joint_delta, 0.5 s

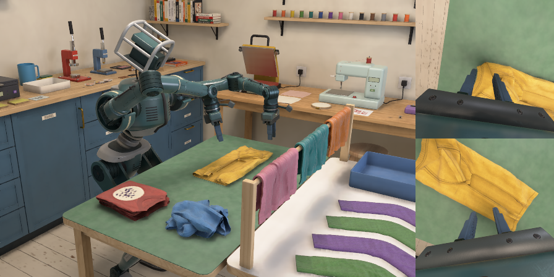R joints 124 11 -111 100 -72 67 42, 439 27 915, 25 7 -97, 64 -76 11, 36. L joints 102 43 -100 75 96 -87 -142, 570 284 874, 8 0 -100, 10 -99 1, 36. Torso joints 253. Base. Camera 1361 -1491 1534, -51 79 -33, 84 55 0

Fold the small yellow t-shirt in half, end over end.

R500500500499500500499500 L498487504504499499517500 B500510500
